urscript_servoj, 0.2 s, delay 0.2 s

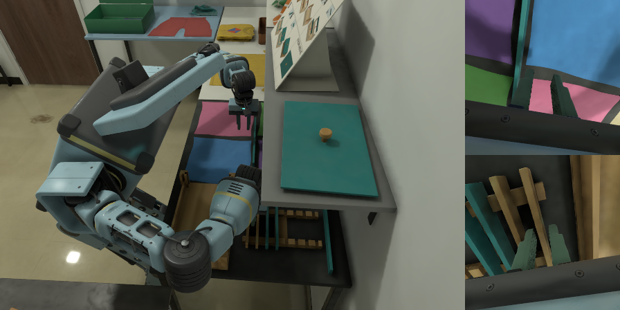R joints 131 31 -102 109 94 -81 -16, 477 -112 35, -1 -1 -100, -100 -5 1, 20. L joints 123 66 -80 127 -85 98 -26, 416 293 99, 0 1 -100, -100 -5 0, 26. Torso joints 308. Base. Camera 531 -700 910, -12 71 -70, 99 14 -3
servoj([2.2878, 0.5418, -1.7850, 1.8955, 1.6371, -1.4054, -0.2826]) # right
rq_move(209) # right
servoj([2.1465, 1.1497, -1.4044, 2.2122, -1.4821, 1.7091, -0.4545]) # left
rq_move(195) # left
set_torso([0.308])
set_base([0.000, 0.000, 0.0000])

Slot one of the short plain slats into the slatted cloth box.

servoj([2.2789, 0.5389, -1.7966, 1.8931, 1.6244, -1.3915, -0.2816]) # right
servoj([2.1445, 1.1498, -1.4058, 2.2120, -1.4840, 1.7074, -0.4550]) # left
